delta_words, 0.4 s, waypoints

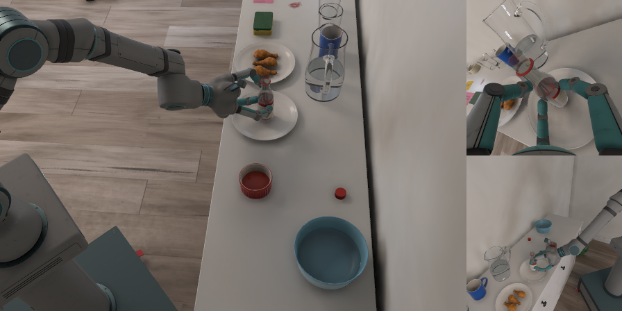R 16 981 896, 79 50 35, -21 76 -61, 47, tips 0 -32 177, 34 23 179, -25 10 176. Camera 1868, -5 81 58, 100 7 0

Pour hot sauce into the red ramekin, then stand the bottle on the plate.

R left 1 down 10 tipaway 0 close 15t500508497i484486492m509501497
